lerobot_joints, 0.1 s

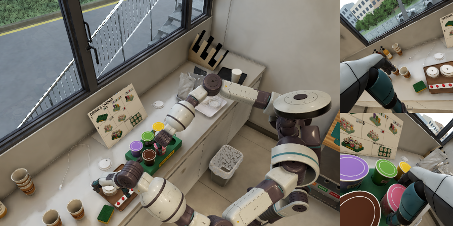R joints 118 8 -117 79 -101 96 -42, 784 3 119, -2 -2 -100, 35 -94 1, 78, tips 22 6 153, 30 105 154, 6 105 154. L joints 97 54 -42 73 64 -87 7, 841 538 421, 0 0 -100, -100 0 0, 119, tips 22 14 152, 30 -130 154, 6 -130 154. Torso joints 502. Base. Camera 431 1090 1579, 18 -68 -71, -96 -27 1
{"right_j1.pos": 118.5, "right_j2.pos": 8.3, "right_j3.pos": -117.1, "right_j4.pos": 78.7, "right_j5.pos": -100.5, "right_j6.pos": 95.6, "right_j7.pos": -41.8, "right_grip.pos": 66, "right_thumb_x.pos": 21.7, "right_thumb_y.pos": 6.2, "right_thumb_z.pos": 152.9, "right_index_x.pos": 30.0, "right_index_y.pos": 104.6, "right_index_z.pos": 154.5, "right_middle_x.pos": 5.6, "right_middle_y.pos": 104.9, "right_middle_z.pos": 154.3, "left_j1.pos": 97.5, "left_j2.pos": 54.1, "left_j3.pos": -41.7, "left_j4.pos": 72.6, "left_j5.pos": 63.5, "left_j6.pos": -86.8, "left_j7.pos": 7.4, "left_grip.pos": 100, "left_thumb_x.pos": 21.5, "left_thumb_y.pos": 13.6, "left_thumb_z.pos": 151.9, "left_index_x.pos": 29.9, "left_index_y.pos": -129.6, "left_index_z.pos": 153.6, "left_middle_x.pos": 5.8, "left_middle_y.pos": -130.1, "left_middle_z.pos": 154.5, "t1.pos": 502.5, "forward.pos": 0.0, "left.pos": 0.0, "turn_left.pos": 0.0}

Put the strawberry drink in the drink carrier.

{"right_j1.pos": 119.2, "right_j2.pos": 8.4, "right_j3.pos": -116.7, "right_j4.pos": 78.9, "right_j5.pos": -100.1, "right_j6.pos": 96.2, "right_j7.pos": -42.1, "right_grip.pos": 78, "right_thumb_x.pos": 21.7, "right_thumb_y.pos": -0.9, "right_thumb_z.pos": 152.9, "right_index_x.pos": 30.0, "right_index_y.pos": 114.2, "right_index_z.pos": 154.5, "right_middle_x.pos": 5.5, "right_middle_y.pos": 114.0, "right_middle_z.pos": 154.3, "left_j1.pos": 97.5, "left_j2.pos": 54.1, "left_j3.pos": -41.7, "left_j4.pos": 72.6, "left_j5.pos": 63.5, "left_j6.pos": -86.7, "left_j7.pos": 7.4, "left_grip.pos": 100, "left_thumb_x.pos": 21.5, "left_thumb_y.pos": 13.6, "left_thumb_z.pos": 151.9, "left_index_x.pos": 29.9, "left_index_y.pos": -129.6, "left_index_z.pos": 153.6, "left_middle_x.pos": 5.8, "left_middle_y.pos": -130.1, "left_middle_z.pos": 154.5, "t1.pos": 502.6, "forward.pos": -0.1, "left.pos": -0.1, "turn_left.pos": 0.0}
